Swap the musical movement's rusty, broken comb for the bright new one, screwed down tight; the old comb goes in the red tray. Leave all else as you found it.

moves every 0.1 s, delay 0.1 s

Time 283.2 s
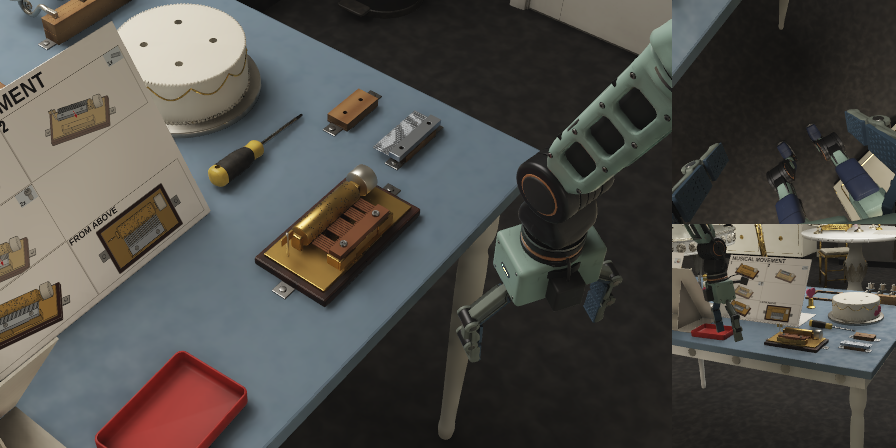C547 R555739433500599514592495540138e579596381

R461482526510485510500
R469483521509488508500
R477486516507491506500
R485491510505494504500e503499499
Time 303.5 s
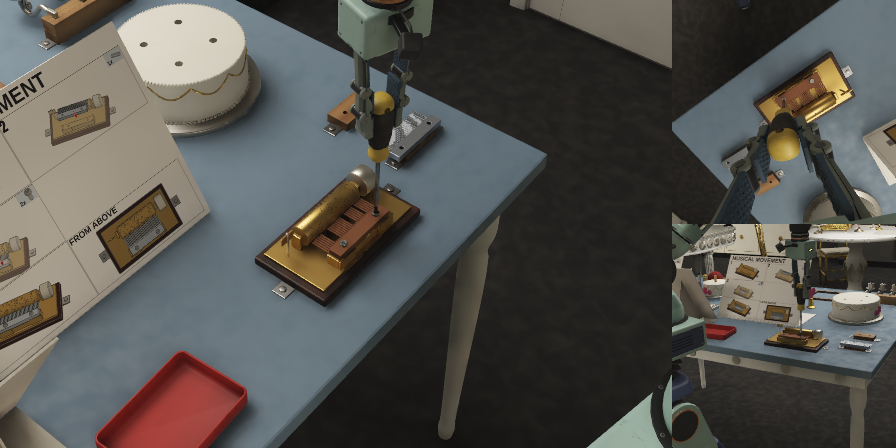C547 R516720498500600500420500440031e579615448

hold
R500497500
R500492500500504500500
R502491500500525500500
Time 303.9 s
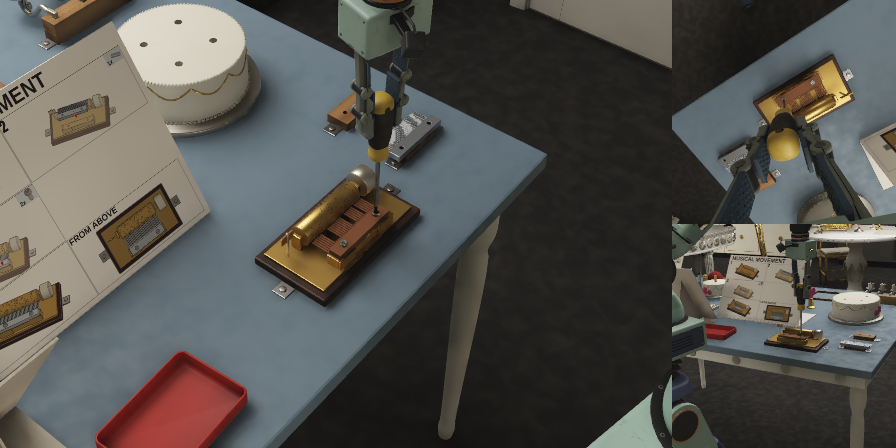C547 R516719498500600500420500440031e579614448

R504496500500548500500
R504500500500558501500
R504500500500558500500
R504499498500559500500
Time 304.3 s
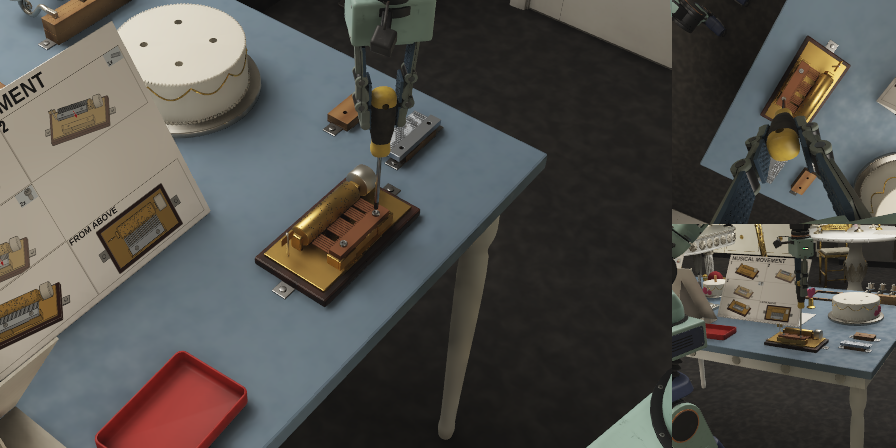C547 R518718498499600500400499505031e576611443

R503499497500560500500
R502499496500559500500
R501500496500559500500
R501500496499559500500
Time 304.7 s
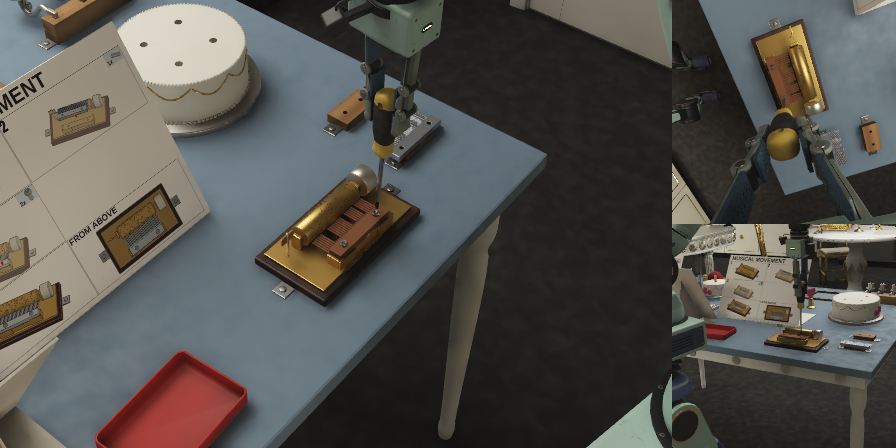C547 R519718497500600500442500582031e571608438

R500500496499559500500
R499500497500558500500
R498500496500559500500
R497499497500559501500
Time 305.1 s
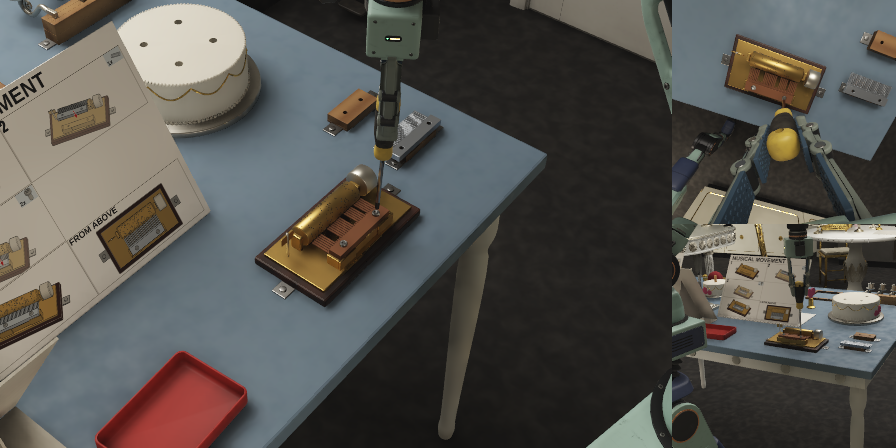C547 R519718496500600500527500596031e565607433

R497499498500560501500
R496500498500559500500
R496501499500559500500
R496500500500559501500
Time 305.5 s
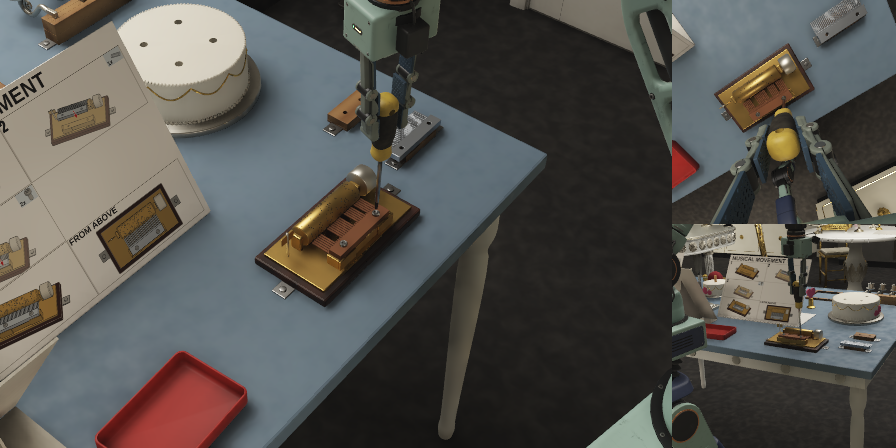C547 R517718495500600500592500539031e559607429

R497499501500560501500
R497499502500560500500
R496500502500559500500
R497501503500559501500
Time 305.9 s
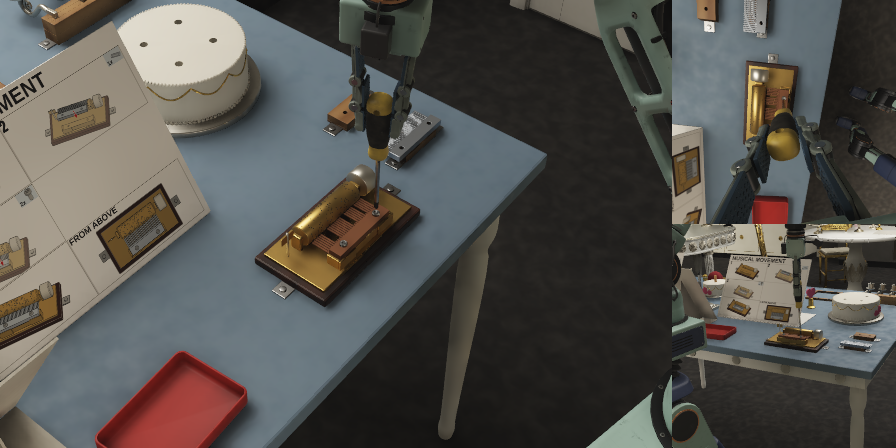C547 R516717495500600500588500452031e553608426

R498500504500560501500
R500500504500559500500
R500500503500559500500
R501500503500559500500e483508492
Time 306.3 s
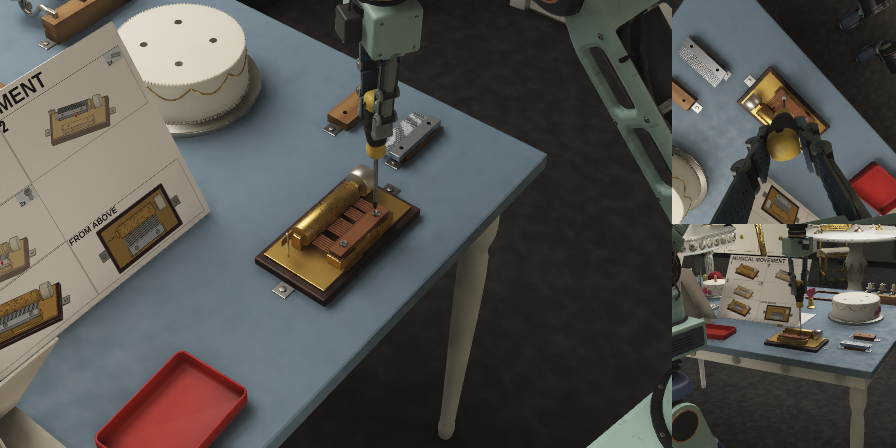C547 R515718497500600500517500402031e547611423

R502500504500560500500
R503500503500559500500
R503500503500555500500
R502500501501534500500
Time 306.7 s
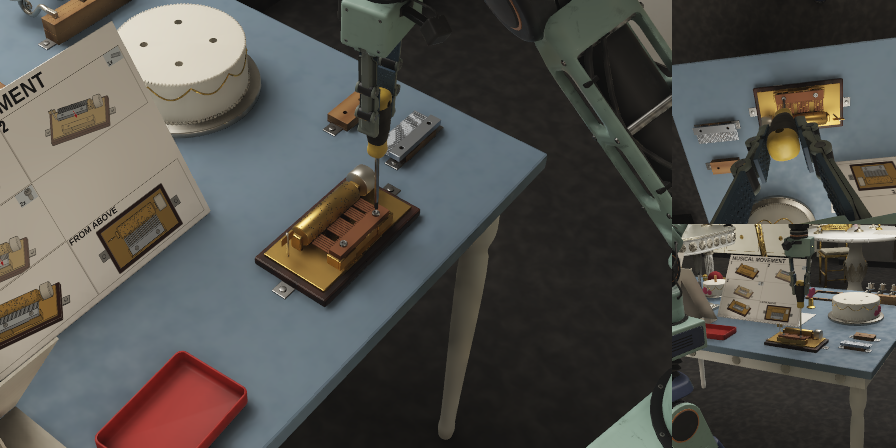C547 R516718498500600500434500425031e540615421

R500500500501512500500
R500499500
hold
hold
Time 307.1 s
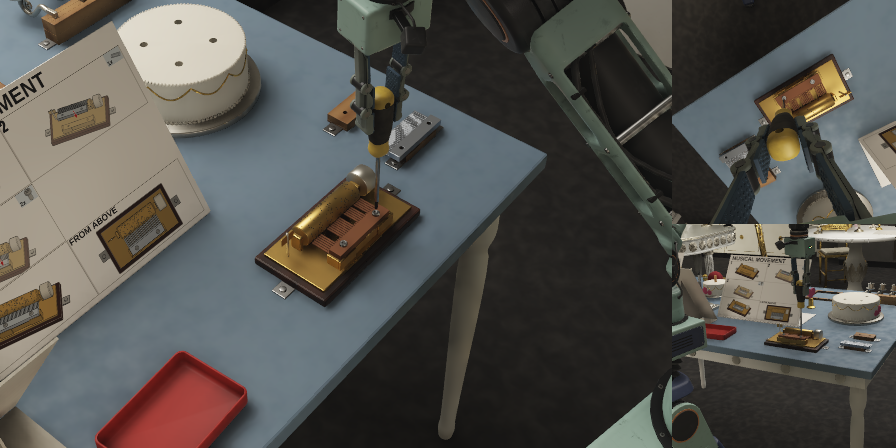C547 R516718498500600501420500440031e539615420

R500502500499500500500
R500504500
R500506501
R499507500500496500500
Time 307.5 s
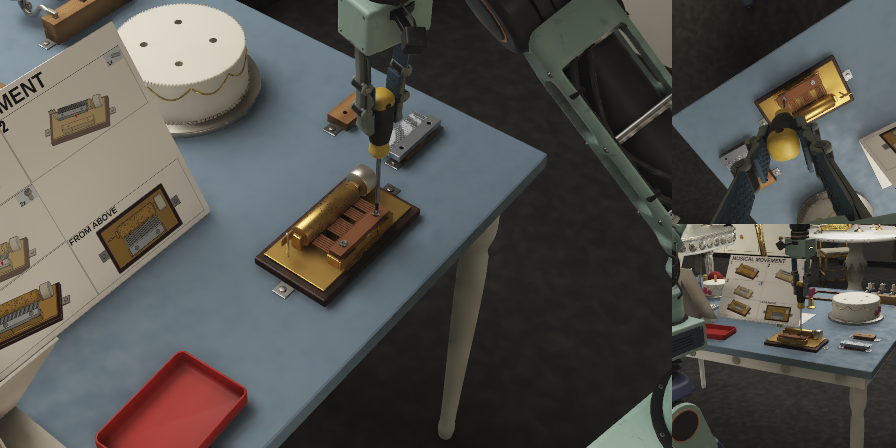C547 R516719499500600500420500440031e539616421

R498505499500475500500
R498502498500453500500
R498502497500442500500
R499502497500440500500
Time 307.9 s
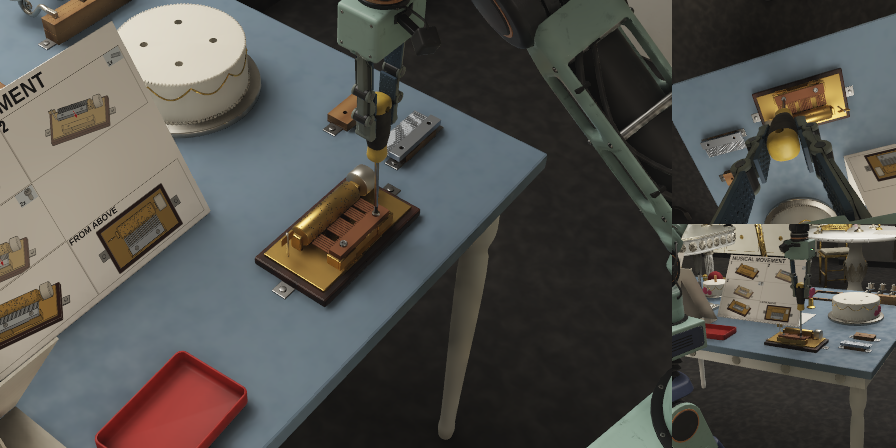C547 R516720498500600500456500410031e542614423

R500502496500440500500
R500502496500439500500
R501502496500439500500
R502502497499441500500
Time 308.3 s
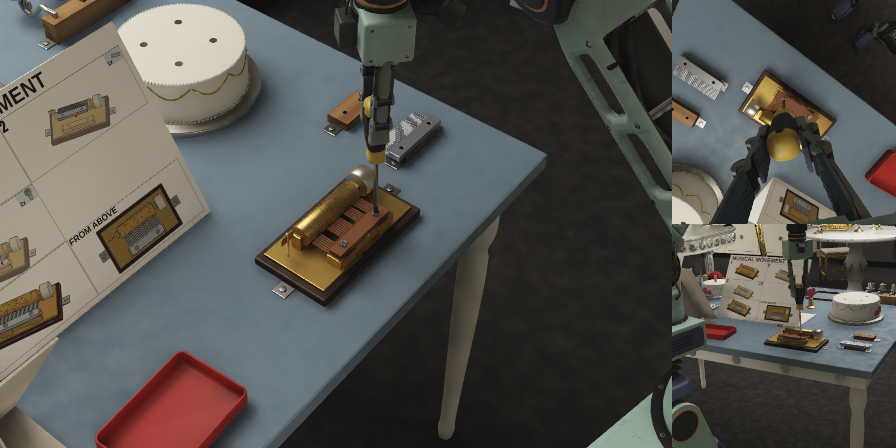C547 R515720496500600500543500410031e549610425

R503502498499441500500
R503502497500441500500
R504502498500440500500
R504502499500440500500
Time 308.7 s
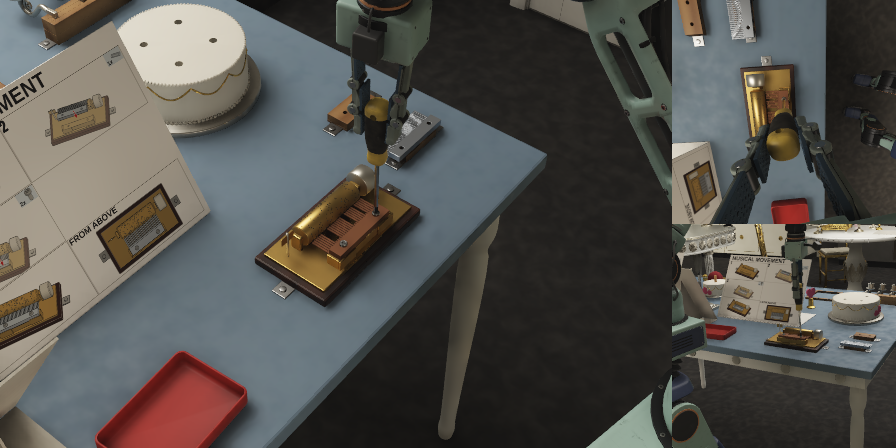C547 R516720495500600501597500477031e556608428

R504502500499440500500
R504502500500440500500
R504502501500439500500
R504502502500440500500
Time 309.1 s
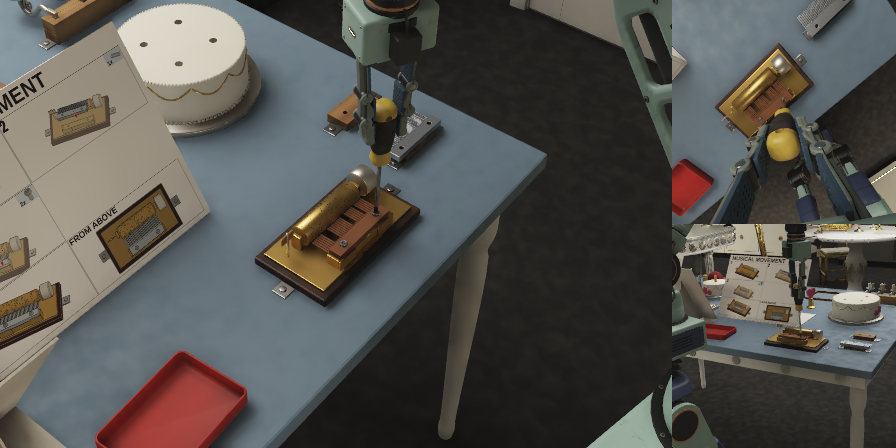C547 R518720495500600500578500562031e562607432

R503502503500440499500
R502502503500441499500
R502502504500440500500
R501502504500440500500
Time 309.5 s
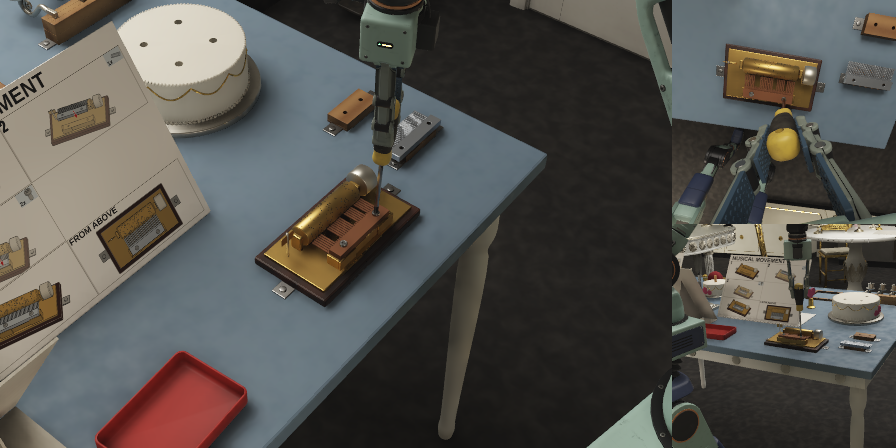C547 R519720496500600500501500600031e568608437

R500502504500439500500
R499502503500440500500
R499502503500440500500
R498502502500440500500
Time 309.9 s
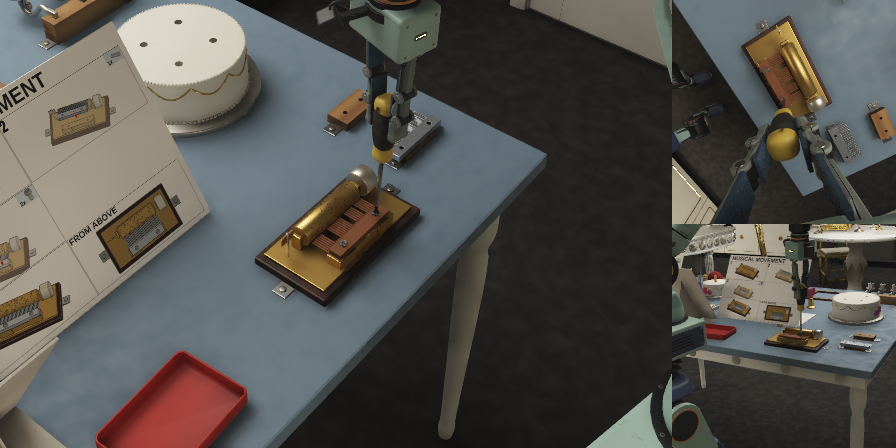C547 R519720498500600500422500563031e573610442

R497502502500440500500
R497502501500440500500
R497502500500440500500
R497502500500443500500
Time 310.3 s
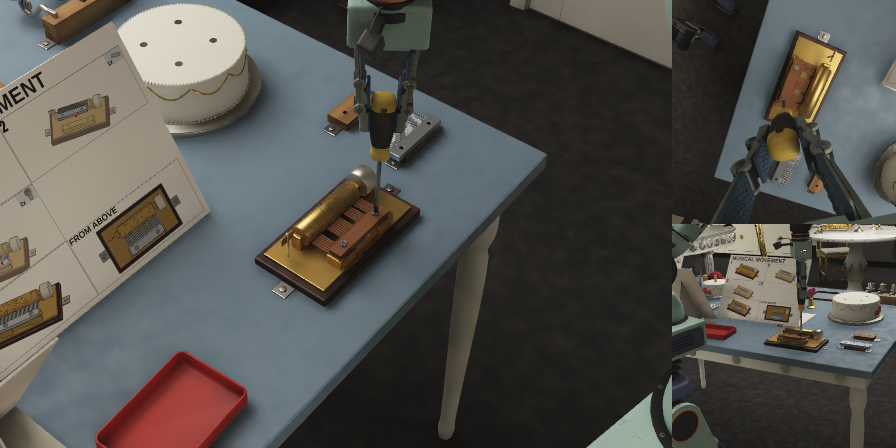C547 R517720498500600500402500479031e578613447

R498502500500464500500
R500502500500487501500
hold
hold
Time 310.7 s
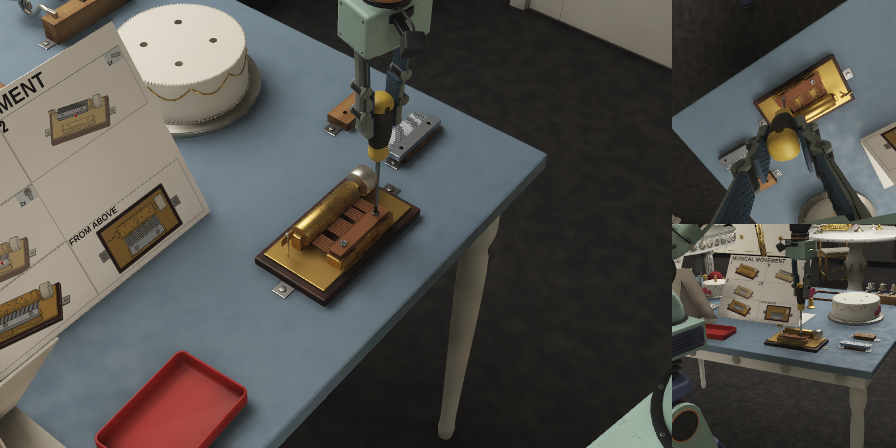C547 R517720498500600500420500440031e580615448

R500498500
R500495500500504500500
R501495500500525500500
R503498500500547500500
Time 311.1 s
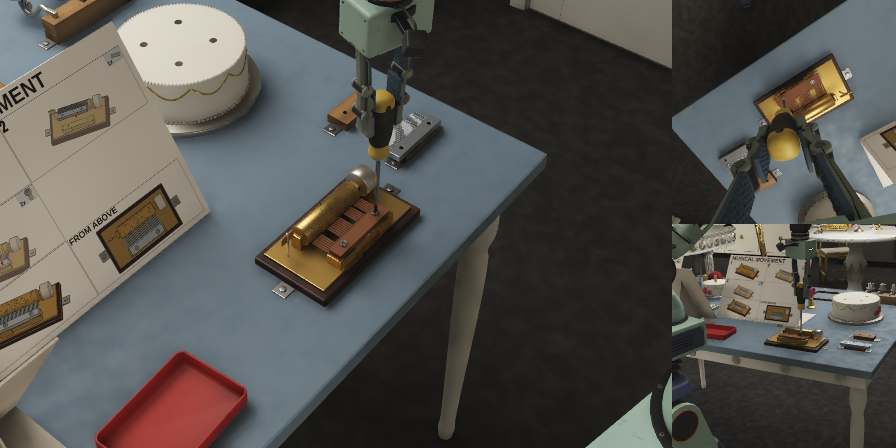C547 R517719498500600500416499446031e579613447

R504499500500556500500
R504499499499558500500
R503499498499558500500
R503500497500560500500
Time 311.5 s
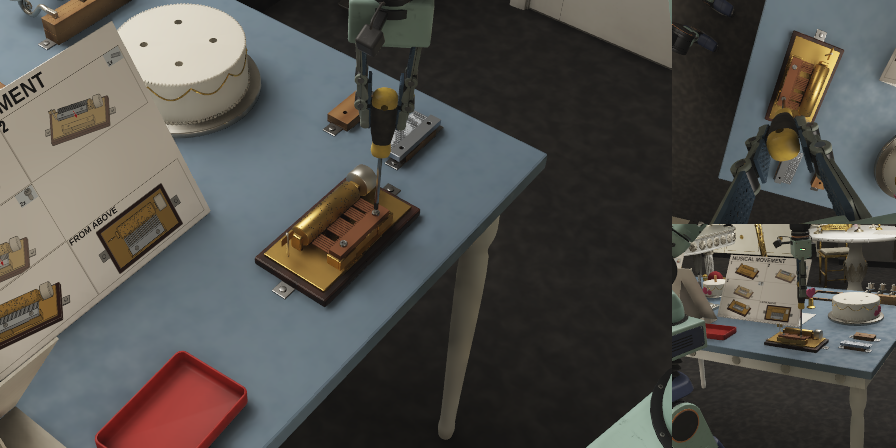C547 R518718498500600499404500527031e575610442

R503500497500559500500
R502500497500559500500
R501500496499559500500
R500499496499560500500
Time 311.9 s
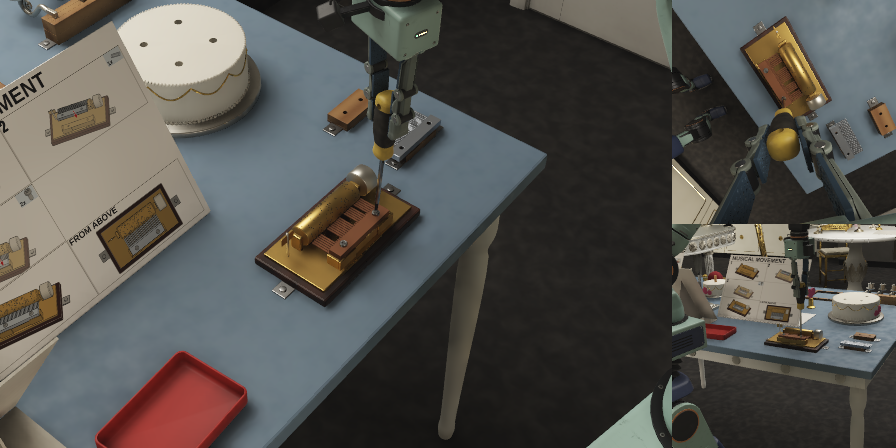C547 R519718497500600500462500592031e570608437

R499499496500559500500
R498500497500559500500
R497500497500559500500
R497500497499559500500
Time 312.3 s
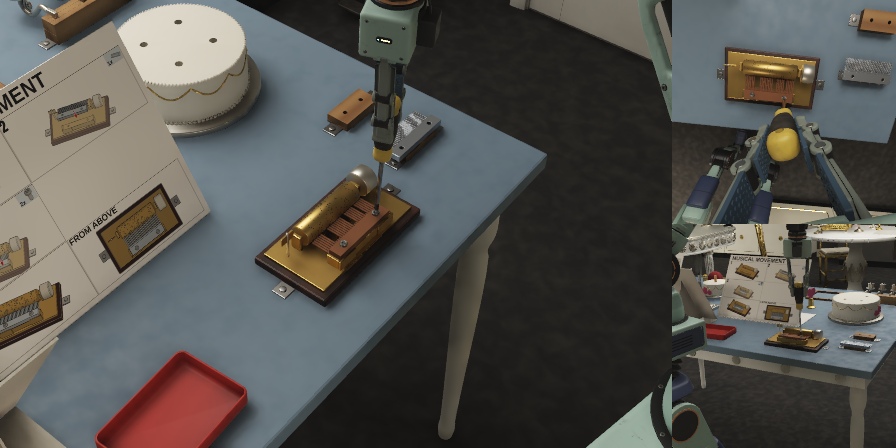C547 R519718495500600500548500588031e564607433

R496500498499560500500
R496500500500559500500
R496499501500559500500
R496499501500558501500
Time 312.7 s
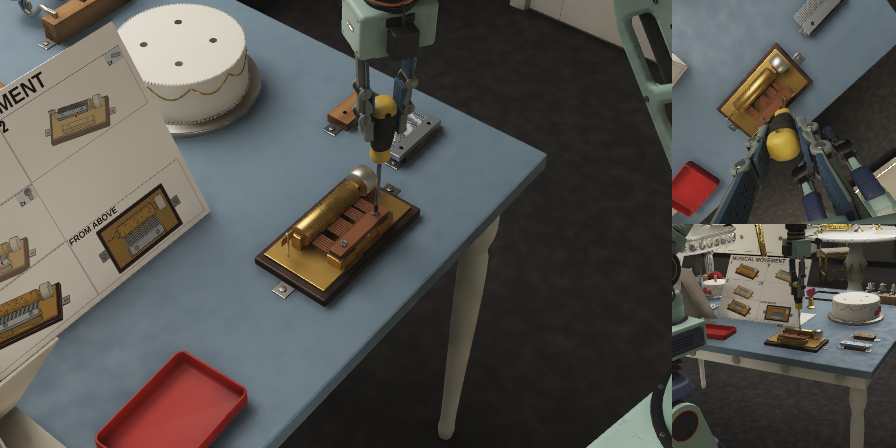C547 R517718495500600499598500517031e558607429

R497500501500559501500
R497501502500559500500
R497500503500559500500
R498500504500559500500
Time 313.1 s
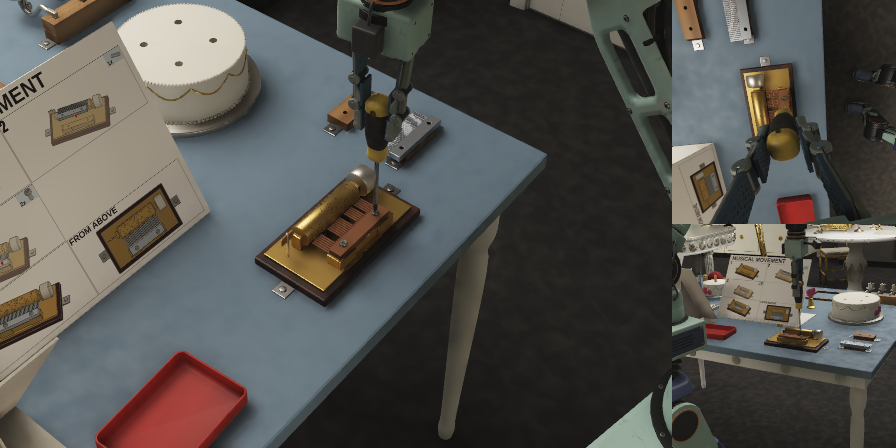C547 R516718496500600499575500434031e551609426

R500500504500559500500
R501500504500559500500
R501500504500559500500
R502500503500559500500
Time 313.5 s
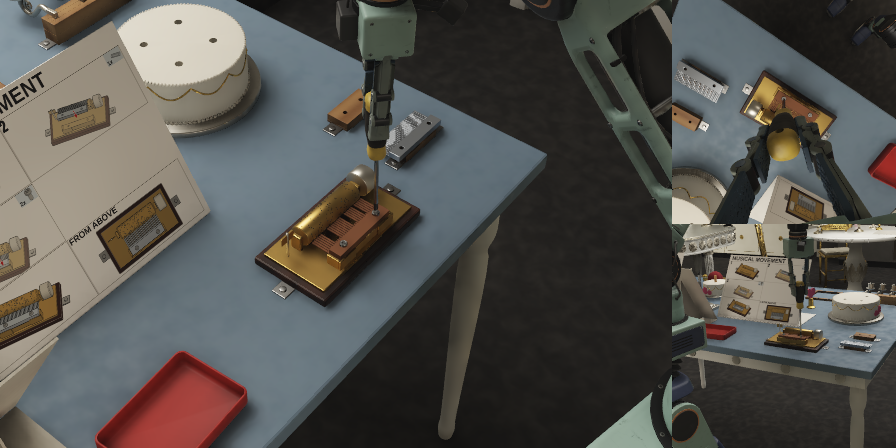C547 R515718497500600500495500400031e545612423

R502500503500559500500
R503500502500555500500
R502501501500534500500
R501502500500512500500
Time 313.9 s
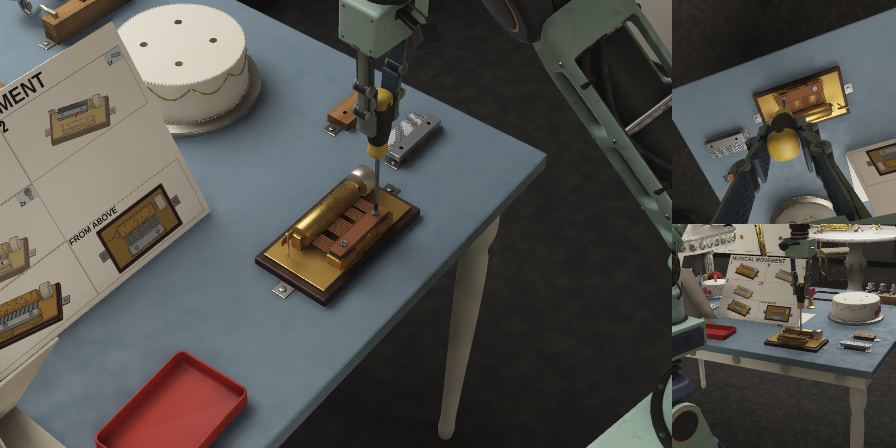C547 R516718499500600500423500436031e540615421

R500504500500502500500
R500505500500496500500
R499503499500475500500
R497502498500453500500
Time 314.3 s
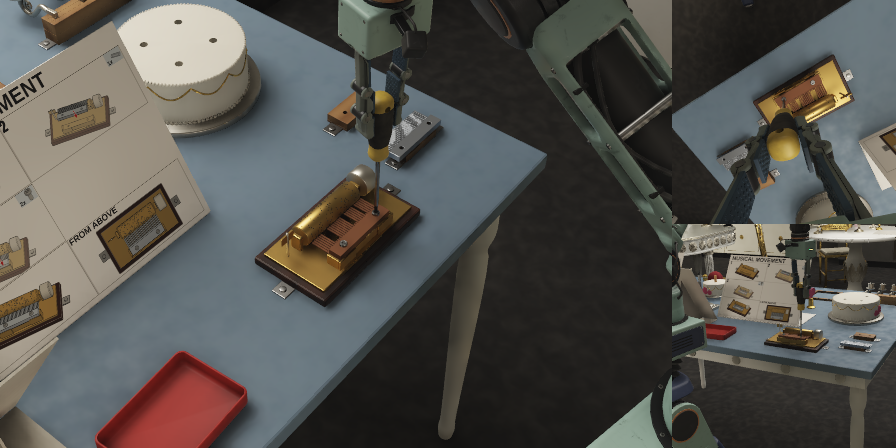C547 R516720498500600500425500434031e541615422

R497502497500442500500
R498502497500440500500
R499502496500440500500
R500502496500440500500
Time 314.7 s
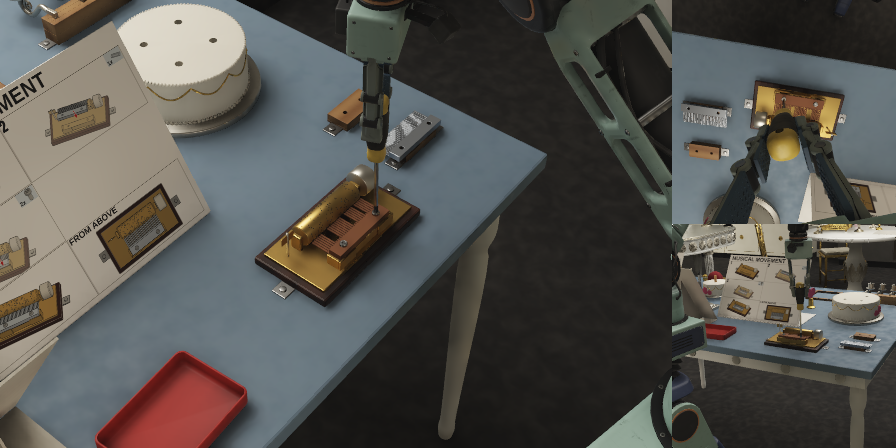C547 R515720497500600500500500400031e547612424

R501502497499440500500
R502502497499440500500
R503502497499440500500
R503502497500440500500
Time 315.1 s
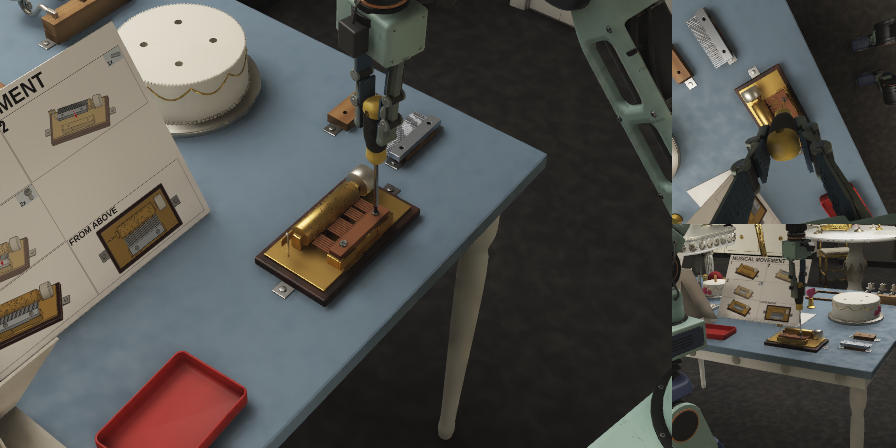C547 R516720495500600500578500437031e553609427

R504502498500440500500
R504502499500440500500
R504502500499440500500
R504502501500440499500
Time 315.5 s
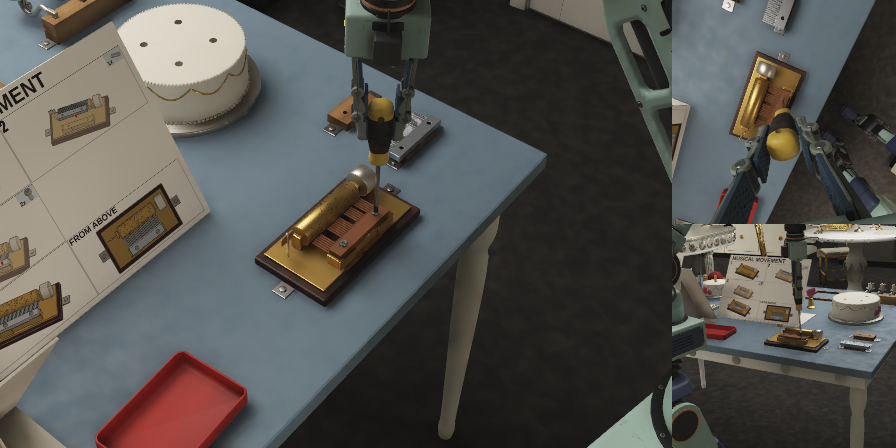C547 R517720495500600500598500521031e560607430

R504502501500439499500
R504502502500439500500
R503502503500440500500
R502502503500441499500
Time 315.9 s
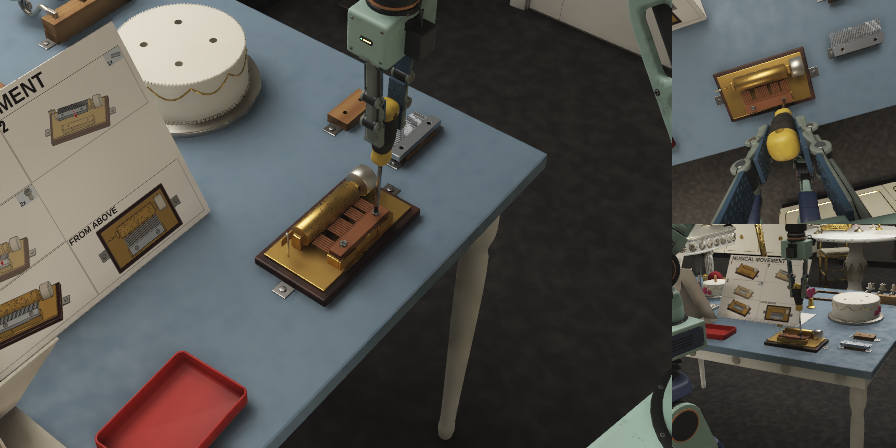C547 R519720495500600500543500590031e566607435

R501502504500440499500
R501502504500440500500
R501502504500441500500
R499502503500440500500
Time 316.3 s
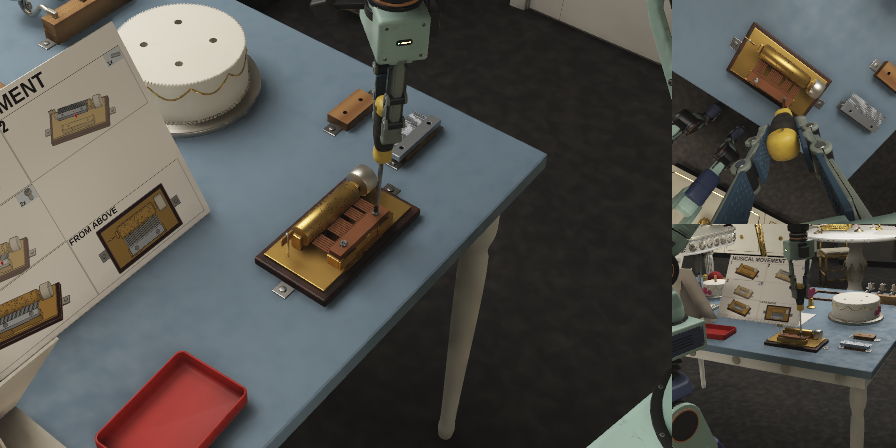C547 R519720497500600500457500590031e572609440

R498502503500439499500
R498502503500440500500
R498502502500441500500
R497502501500439500500
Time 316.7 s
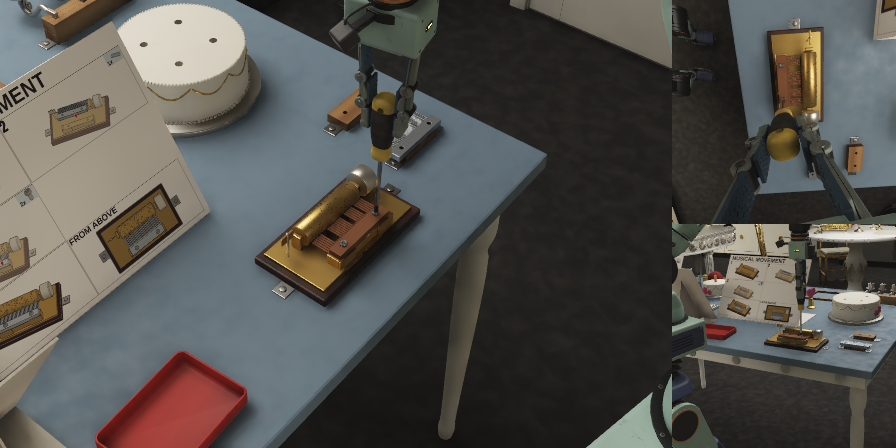C547 R518719498500600500403500523031e576612445

R497502500500440500500
R497502500500444500500
R499502500500465500500
hold
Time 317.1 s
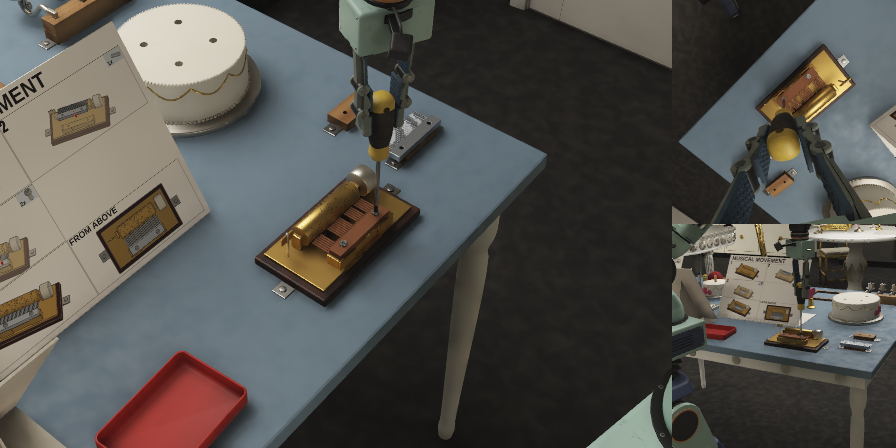C547 R516719498500600500417500444031e580615448

R500502500500498500500
R500502500500499500500
hold
hold
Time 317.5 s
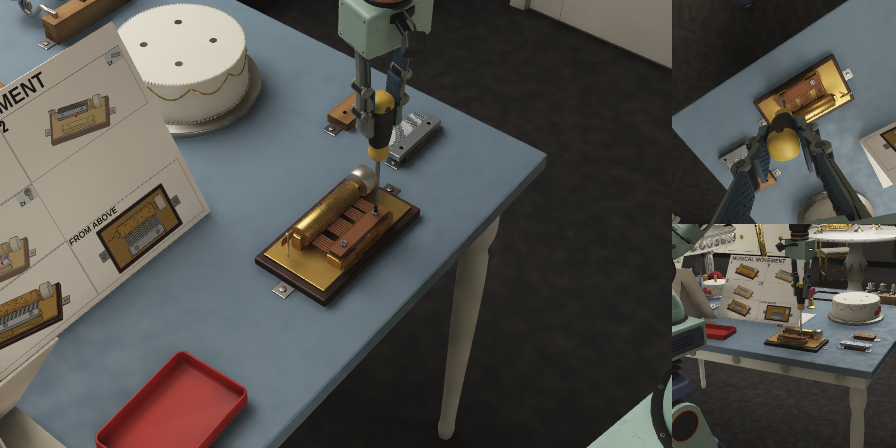C547 R516719498500600500420500440031e580615449

R500498500
R500495500500504500500
R502495501499525500500
R504498501499547500500
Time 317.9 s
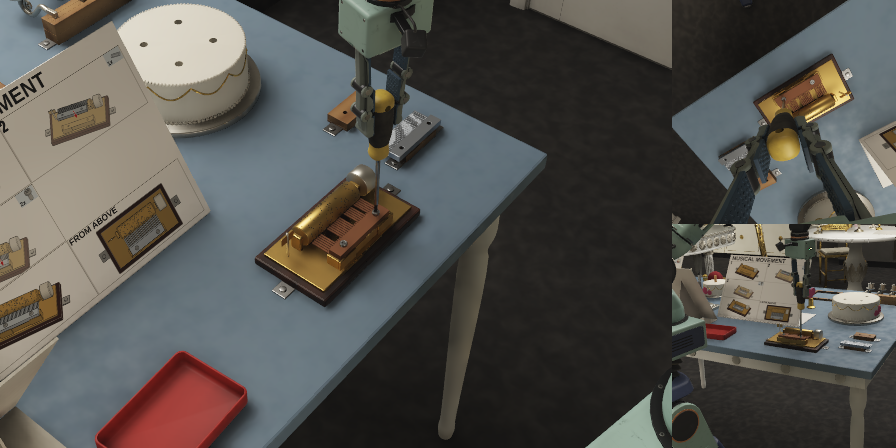C547 R517718498500600500416500446031e580614448

R503499500500557500500
R503499499500559500500
R504499498500559500500
R504500498500559500500
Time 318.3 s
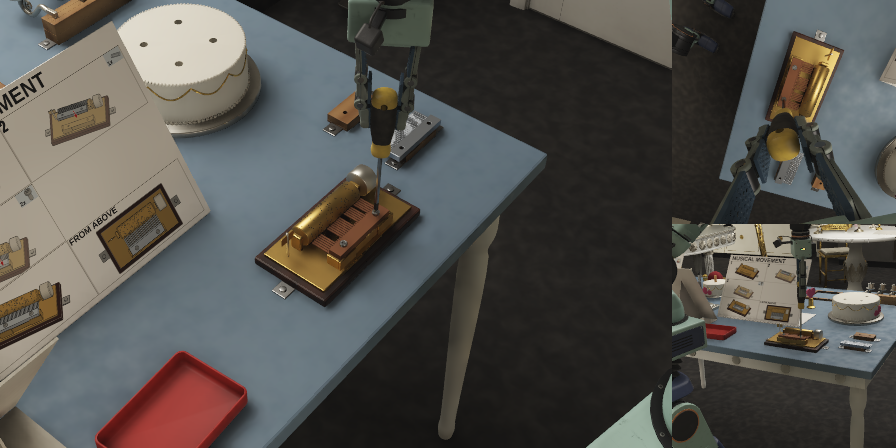C547 R518718498500600499404500528031e575610443

R502500497500558500500
R501500496500559500500
R501500496499560500500
R500499496499559500500
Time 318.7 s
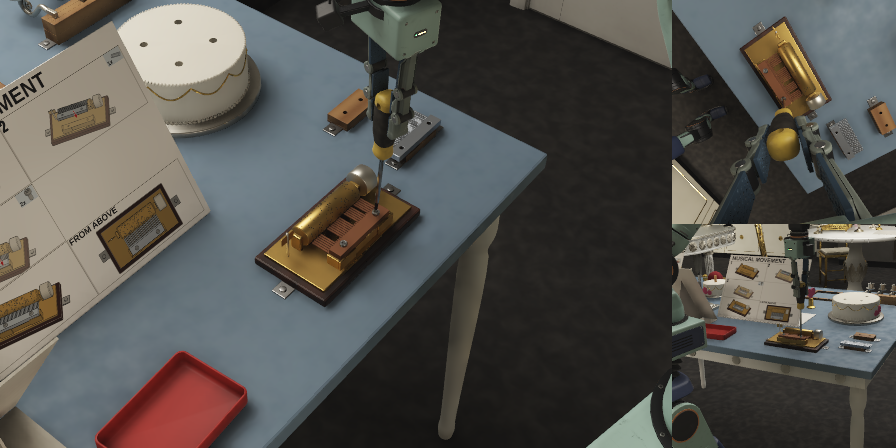C547 R519718497500600500461500592031e570608438

R499500496500559500500
R498500496500558500500
R497499497500559500500
R497499498500559500500
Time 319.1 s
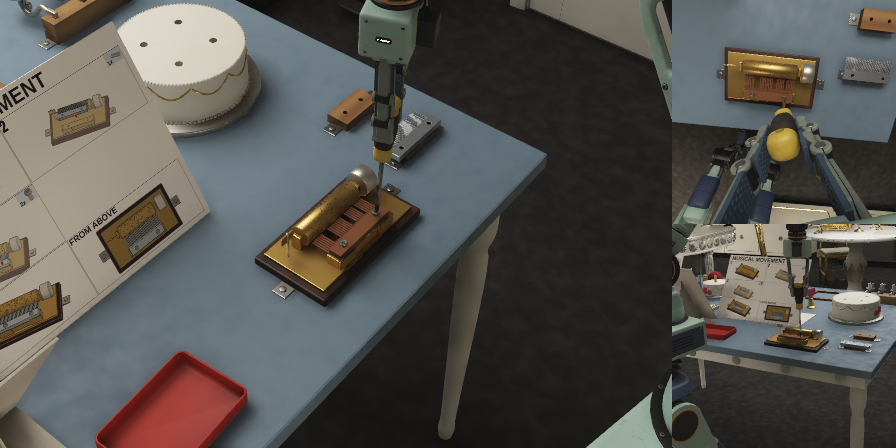C547 R519718495500600500548500588031e564607433

R496500499500559500500
R496500499500558501500
R496500500500559501500
R497499501500560501500
